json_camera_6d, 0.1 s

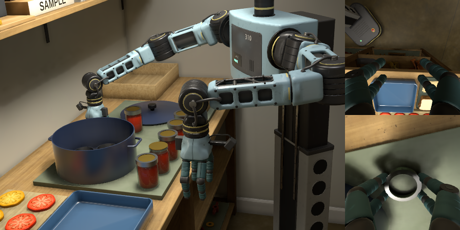R -290 81 1859, 6 93 37, 47 -35 81, 53, tips 19 -34 130, 19 36 131, -19 36 131, -19 -34 131. L 62 165 1115, 6 93 37, -26 37 -89, 64, tips 19 40 131, 19 -40 131, -19 -40 131, -19 40 131. Base. Camera 777, -6 -93 -37
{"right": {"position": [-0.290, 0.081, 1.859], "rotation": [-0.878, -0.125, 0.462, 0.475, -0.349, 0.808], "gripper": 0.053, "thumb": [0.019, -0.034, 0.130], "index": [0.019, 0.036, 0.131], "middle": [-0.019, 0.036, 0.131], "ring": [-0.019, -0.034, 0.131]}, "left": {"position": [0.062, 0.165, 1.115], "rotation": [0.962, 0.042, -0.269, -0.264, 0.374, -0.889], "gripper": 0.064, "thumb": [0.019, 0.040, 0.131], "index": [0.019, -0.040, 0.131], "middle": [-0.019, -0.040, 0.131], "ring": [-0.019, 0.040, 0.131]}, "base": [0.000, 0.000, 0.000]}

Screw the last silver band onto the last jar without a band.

{"right": {"position": [-0.294, 0.039, 1.842], "rotation": [-0.878, -0.125, 0.462, 0.475, -0.348, 0.808], "gripper": 0.038, "thumb": [0.018, -0.009, 0.123], "index": [0.019, -0.005, 0.116], "middle": [-0.019, -0.004, 0.117], "ring": [-0.019, 0.005, 0.116]}, "left": {"position": [0.062, 0.165, 1.115], "rotation": [0.962, 0.042, -0.269, -0.264, 0.374, -0.889], "gripper": 0.063, "thumb": [0.018, 0.040, 0.131], "index": [0.019, -0.040, 0.131], "middle": [-0.019, -0.041, 0.131], "ring": [-0.019, 0.040, 0.131]}, "base": [0.000, 0.000, 0.000]}
